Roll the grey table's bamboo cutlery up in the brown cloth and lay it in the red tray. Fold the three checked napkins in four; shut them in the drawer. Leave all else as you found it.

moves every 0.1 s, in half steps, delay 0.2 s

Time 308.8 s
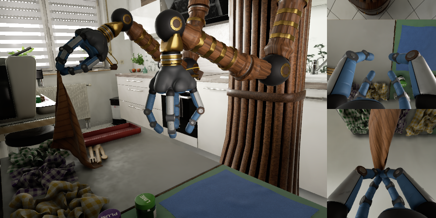C513 R416504436434558452509442419007t500486677i507498674m501513675r490501675e530514534 L504550406500600500599500485064t500542679i542500679m500458679r458500679e595515449

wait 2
R502498502
R502496500
R504492499498500502500
R505490497
R507488495
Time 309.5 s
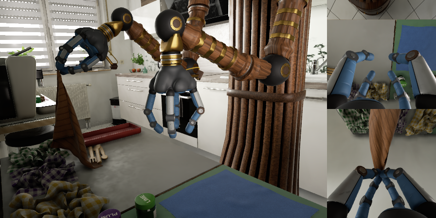C513 R416503435434557452509442419007t500486677i507498674m501513675r490501675e530514534 L504550406500600500599500485064t500542679i542500679m500458679r458500679e595515449

R507486495498500502500
R508486493
R509486494
R509484494498500502500
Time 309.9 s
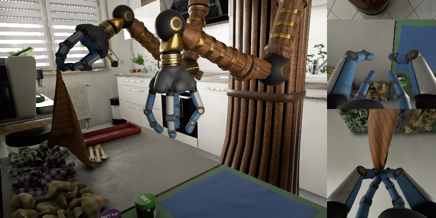C513 R417500434433556451510441420007t500486677i507498674m501513675r490501675e530514533 L504550406500600500599500485064t500542679i542500679m500458679r458500679e595515449

R507484495
R507484495500500502500
R509486496499498504500
R509486496
